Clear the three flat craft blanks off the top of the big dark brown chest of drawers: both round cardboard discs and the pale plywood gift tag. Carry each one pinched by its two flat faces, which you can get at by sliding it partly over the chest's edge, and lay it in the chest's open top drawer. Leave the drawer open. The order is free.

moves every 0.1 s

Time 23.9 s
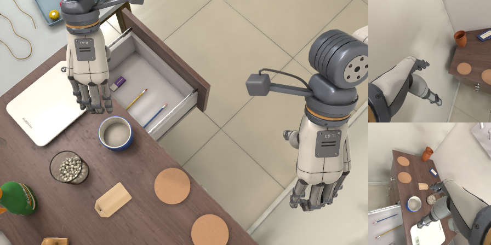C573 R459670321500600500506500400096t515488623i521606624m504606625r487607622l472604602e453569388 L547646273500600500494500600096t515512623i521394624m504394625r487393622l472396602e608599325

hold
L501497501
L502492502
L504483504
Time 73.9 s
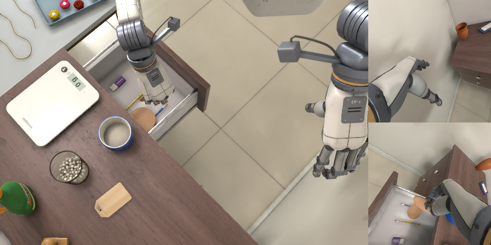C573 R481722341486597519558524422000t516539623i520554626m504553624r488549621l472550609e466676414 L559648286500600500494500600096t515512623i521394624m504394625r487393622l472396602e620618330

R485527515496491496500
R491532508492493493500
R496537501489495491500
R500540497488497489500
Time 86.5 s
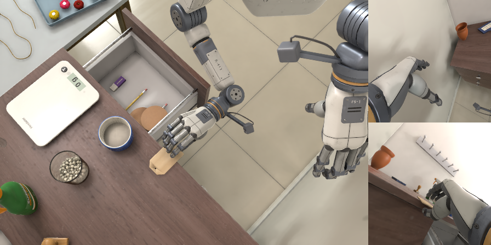C573 R495733300435551443461414467034t515522624i521571626m504571625r488572622l472574609e503708391 L559648286500600500494500600096t515512623i521394624m504394625r487393622l472396602e620618329

R497502500
R497502501t500505500i500494500m500496500r500495500l500495500
Rt500504500i500494500m500496500r500495500l500495500
R500500500t500504500i500494500m500496500r500495500l500495500
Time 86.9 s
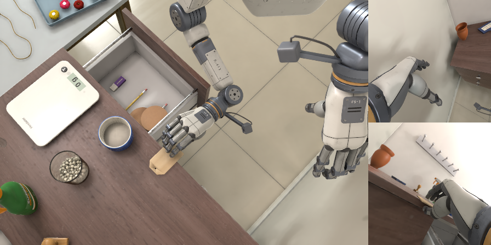C573 R494734300435551443461414467022t515528624i521564626m504566625r488565622l472567609e502708391 L559648286500600500494500600096t515512623i521394624m504394625r487393622l472396602e620618329

Rt500504500i500494500m500496500r500495500l500495500
Rt500504500i500494500m500496500r500495500l501495500
Rt500504500i500494500m500496500r500495500l501495500
Rt500504500i500494499m500495500r500495500l500495500
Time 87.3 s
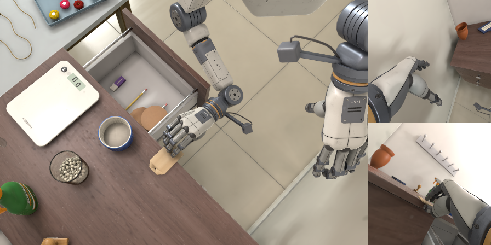C573 R494734300435551444461414467011t515533624i521556626m504561625r488559622l473561609e503708391 L559648286500600500494500600096t515512623i521394624m504394625r487393622l472396602e620618329

Rt500504500i500494499m500495500r500495500l500495500
Rt500505500m500495500r500495500l500495500
Rt500499500i500499500m500495500r500495500l500496500
Rm500495500l500497500
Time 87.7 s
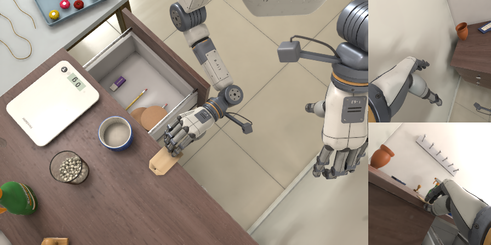C573 R495734300435551443461414467005t515535625i521554626m504555625r488553622l472554609e503708391 L559648286500600500494500600096t515512623i521394624m504394625r487393622l472396602e620618329

Rt500505499i500497499m500500499r500495500l500496500
Rt501514496i500495498m500501499
Rt502519494i499491497m500499499r500497499
Rt502518494i499490496m500497499r501496498
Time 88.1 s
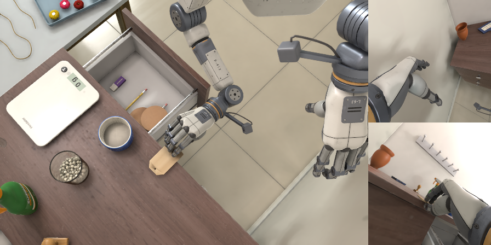C573 R495734300435551443461414467002t515537624i521554626m504554625r487551623l472551609e503708391 L559648286500600500494500600096t515512623i521394624m504394625r487393622l472396602e620618329

Rt501516495i499489496r501495497
Rt501515495
hold
Rr501496498
hold
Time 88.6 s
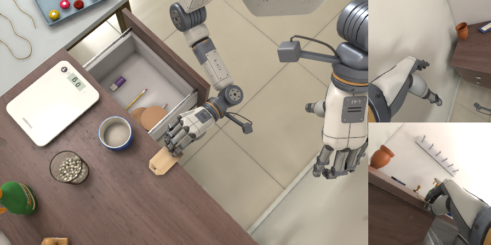C573 R495734300435550443462414467001t515537624i521553626m504554625r487551622l472550609e503708391 L559648286500600500494500600096t515512623i521394624m504394625r487393622l472396602e620618329

R500498501
R501494502
R502488504502500498500
R504481506503500497500
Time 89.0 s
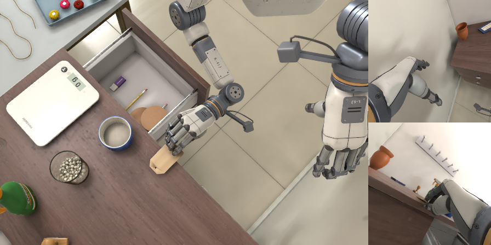C573 R495731301435552444461414467000t515538624i521553626m504553625r487550622l472550609e502707393 L559648286500600500494500600096t515512623i521394624m504394625r487393622l472396602e620618329

R504475508504499495500e493497512
R504471508506498493500e492496512
R503473506508497491500t500512496i499488495m501498499e493496511
R503477504510495490500
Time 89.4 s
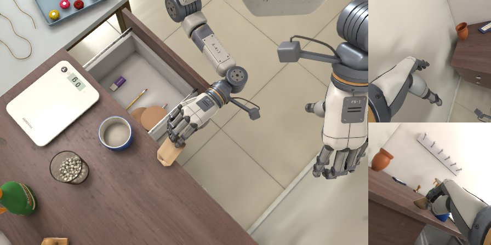C573 R497720304443563447453422458000t516540624i522553626m504553624r488550622l472550609e499706398 L559648286500600500494500600096t515512623i521394624m504394625r487393622l472396602e620618329

R502484499511493490500
R501488495511492490500
R500491493512492490500
R501492492512491490500
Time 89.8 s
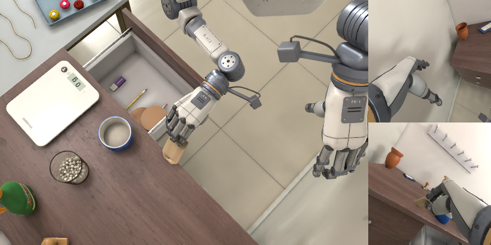C573 R498715303459579454447439441000t516539624i522553626m505553624r488550622l472550609e496705398 L559648286500600500494500600096t515512623i521394624m504394625r487393622l472396602e620618329

R501493492512491491500
R501494492513491491500
R500494492514491491500
R500493492514491492500
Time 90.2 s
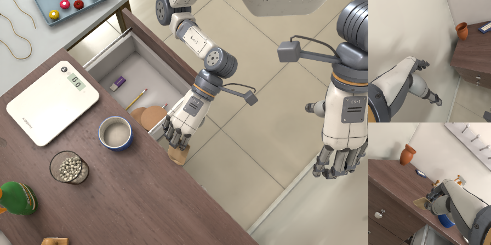C573 R499712299477591466449459424000t516539624i522553626m505553624r488550622l472550609e492704391 L559648286500600500494500600096t515512623i521394624m504394625r487393622l472396602e620618329

R501493492514491493500
R501494491514491493500
R500495492514491493500
R500496494514491494500
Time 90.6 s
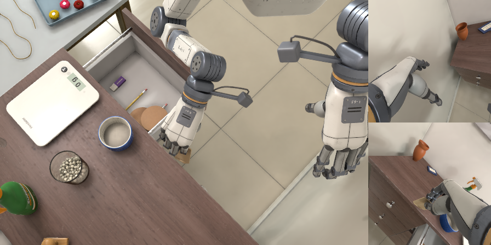C573 R499710296491598484457482411000t516539624i522553626m505553624r488550622l472550609e489702378 L559648286500600500494500600096t515512623i521394624m504394625r487393622l472396602e620618329

R499499499512489496500
R496502505509488497500
R494505513506486498500
R492509520504484499500
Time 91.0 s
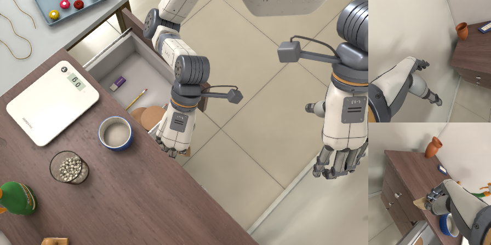C573 R498710299498600497474497403000t516539624i522553626m505553624r488550622l472550609e484700376 L559648286500600500494500600096t515512623i521394624m504394625r487393622l472396602e620618329

R491511525502483500500
R489513528500482500500
R489513530499481500500
R489513530499481499500
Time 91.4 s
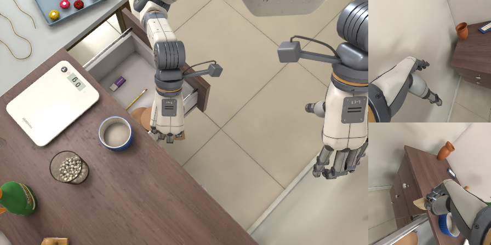C573 R493716311499600497500497400000t516539624i522553626m505553624r488550622l472550609e478696395 L559648286500600500494500600096t515512623i521394624m504394625r487393622l472396602e620618329

R489513529500482499500
R488514530500482500500t499511496i498488495r501496498
R488513530500481500500
R488513530499481500500
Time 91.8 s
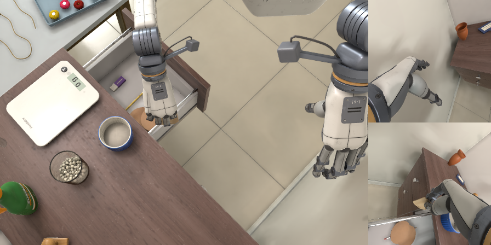C573 R488721324501600496527496404000t516539624i522553626m505553624r488550622l472550609e476689412 L559648286500600500494500600096t515512623i521394624m504394625r487393622l472396602e620618329

R487513530499481500500
R487512530500482499500
R488513528499482499500
R489515526498483499500
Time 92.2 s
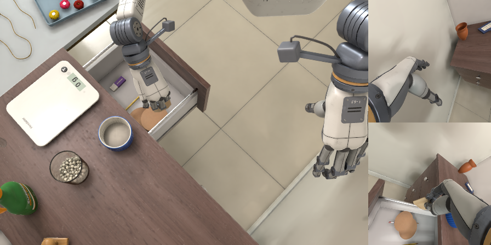C573 R482726337503600494551493414000t516539624i522553626m505552624r488550622l472550609e477682423 L559648286500600500494500600096t515512623i521394624m504394625r487393622l472396602e620618329

R490522521497485498500
R492529514496488496500
R495536506494491495500
R497542500493494494500
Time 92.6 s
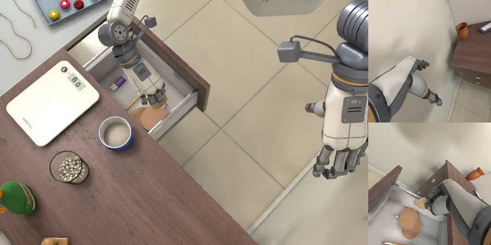C573 R479738343510599488565484426000t516539624i522553626m505552624r488550622l472550609e479684424 L559648286500600500494500600096t515512623i521394624m504394625r487393622l472396602e620618329

R498546496492496493500
R498548495492497493500
R498545495493498494500
R499539496494499495500
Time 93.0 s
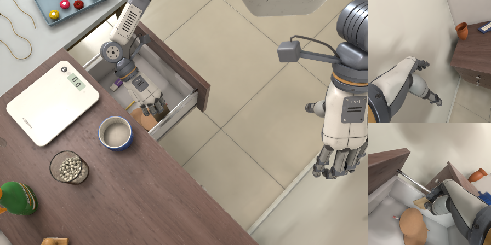C573 R480758341522595478566469431000t516539624i522553626m505552624r488550622l472550609e484693415 L559648286500600500494500600096t515512623i521394624m504394625r487393622l472396602e620618329

R499529497496499497500i497487494
R499521498498499499500
R499513500499500500500
R499507500i500488495
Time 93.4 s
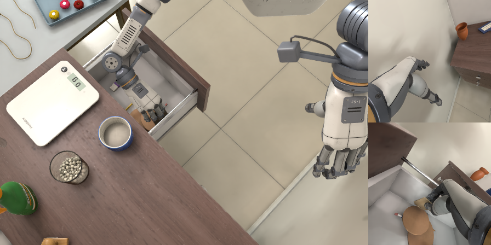C573 R480768340525593474565463434000t515539624i519552625m505552624r488549621l472550609e485697407 L559648286500600500494500600096t515512623i521394624m504394625r487393622l472396602e620618329

R499502500500500500500
hold
hold
hold
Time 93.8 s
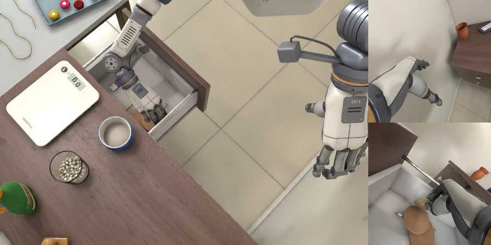C573 R480768340525593473565463434000t515539624i519553625m505552624r488549621l472550609e485698407 L559648286500600500494500600096t515512623i521394624m504394625r487393622l472396602e620618329

hold
hold
hold
R499501501t500507498i500492497r500498499
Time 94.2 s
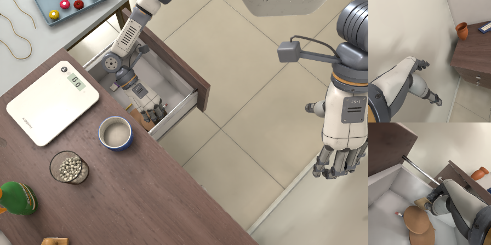C573 R480768340525593474565463434000t515539624i519553625m505552624r488549621l472550609e485698407 L559648286500600500494500600096t515512623i521394624m504394625r487393622l472396602e620618329

R498503502501500501500t500502500i500498500m500499500r500499500
R497505502502500502500t500498500i500501500m500502500r500502500l500502500
R496506503502500502500t500497500i500503500m500504500r500504500l500504500
R494508505503500503500t500494500i499509500m500507500r499509500l500508500
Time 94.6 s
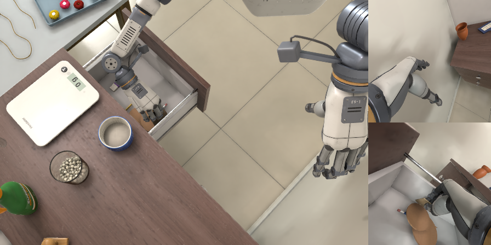C573 R479770341524594476566466433003t515536624i519555626m505554624r488551621l472552609e484697406 L559648286500600500494500600096t515512623i521394624m504394625r487393622l472396602e620618329

R493511506503500503500t500481500i500519500m500517501r500522501l500523500
R493512506503500503500t500471500i501527499m500529501r500533500l500525502
R493512507504500504500t500472500i502527500m500525502r501527501l501529499
R492511507504500504500i502519500m500521500
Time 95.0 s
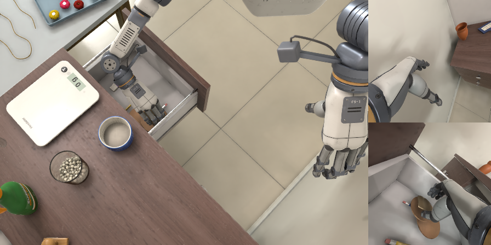C573 R476775344519596481568473431058t515509625i520583626m505582626r488583622l472582611e483697405 L559648286500600500494500600096t515512623i521394624m504394625r487393622l472396602e620618329

R492511507504500504500r500510499
R492510507504500504500l500506498
R492508508503500503500
R492502508503500503500
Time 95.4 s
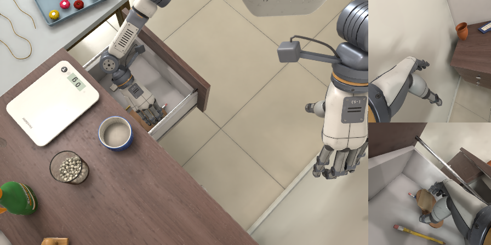C573 R472780348514598486569480430076t515502625i521592626m505593625r488592621l472593608e482697404 L559648286500600500494500600096t515512623i521394624m504394625r487393622l472396602e620618329

R493496507
R496488506502500502500
R499479505
R504469503501499500500
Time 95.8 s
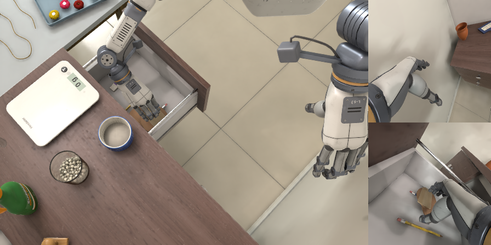C573 R470775351511599489570485430076t515501625i521592626m505593625r488593621l472594607e481694409 L559648286500600500494500600096t515512623i521394624m504394625r487393622l472396602e620618329

R509462502500498500500
R512457500500497500500
R513454499500497499500
R512452498
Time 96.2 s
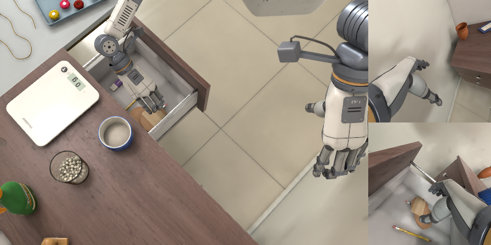C573 R473756351511599489572485432076t515501625i521592626m505593625r488593621l472594607e480687420 L559648286500600500494500600096t515512623i521394624m504394625r487393622l472396602e620618329

R511452498499499498500
R508452496498500497500
R505454495497502496500
R502461495497502496500
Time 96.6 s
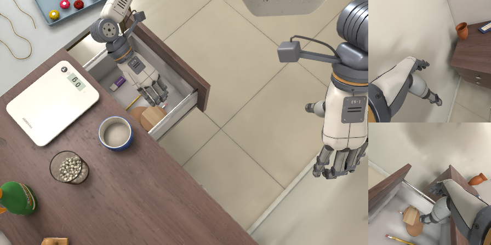C573 R476736349513598486571481432076t515501625i521592626m505593625r488593621l472594607e479681426 L559648286500600500494500600096t515512623i521394624m504394625r487393622l472396602e620618329

R500468496498502496500
R499478496
R500486498499501499500
R500493499
